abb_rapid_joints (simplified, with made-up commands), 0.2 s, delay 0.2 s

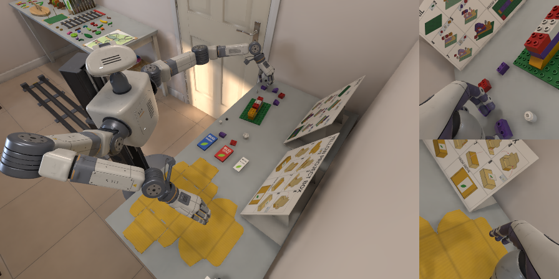R joints 0 137 -12 124 102 -25 38, 463 -376 131, 0 0 -100, 100 0 0, 96, tips 15 -12 123, 21 106 124, 4 106 125, -13 107 122, -28 104 102. L joints 83 59 -73 49 101 -65 -47, 662 547 59, 6 10 -99, -87 49 0, 39, tips 15 -20 124, 24 -73 125, 6 -74 125, -10 -40 66, -21 -39 60. Torso joints 499. Base. Camera 614 -660 930, -16 61 -78, 97 24 -2
T_ROB_R: MoveAbsJ [0.2,136.7,-12.4,124.3,102.2,-24.5,37.8], v10, fine, tool0;
T_ROB_R: g_MoveTo 96.0;
T_ROB_R: Set_thumb [15.0,-12.0,123.1];
T_ROB_R: Set_index [21.1,105.6,124.2];
T_ROB_R: Set_middle [4.0,106.3,125.3];
T_ROB_R: Set_ring [-12.5,106.7,121.6];
T_ROB_R: Set_little [-28.1,104.4,102.2];
T_ROB_L: MoveAbsJ [83.1,59.3,-72.6,48.7,101.1,-64.9,-47.2], v10, fine, tool0;
T_ROB_L: g_MoveTo 39.0;
T_ROB_L: Set_thumb [15.2,-19.7,124.4];
T_ROB_L: Set_index [23.5,-73.4,125.1];
T_ROB_L: Set_middle [6.0,-74.0,125.3];
T_ROB_L: Set_ring [-9.8,-40.1,66.1];
T_ROB_L: Set_little [-21.2,-39.5,59.5];
Set_torso [499.4];
Set_base [0.0,0.0,0.0];

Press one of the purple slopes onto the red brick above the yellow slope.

T_ROB_L: MoveAbsJ [81.3,58.3,-71.8,45.2,101.9,-63.9,-50.7], v80, fine, tool0;
T_ROB_L: g_MoveTo 38.8;
T_ROB_L: Set_thumb [15.5,-19.7,123.9];
T_ROB_L: Set_index [23.5,-73.6,125.1];
T_ROB_L: Set_middle [6.8,-74.1,124.9];
T_ROB_L: Set_ring [-9.8,-40.1,66.2];
T_ROB_L: Set_little [-21.0,-39.5,59.6];
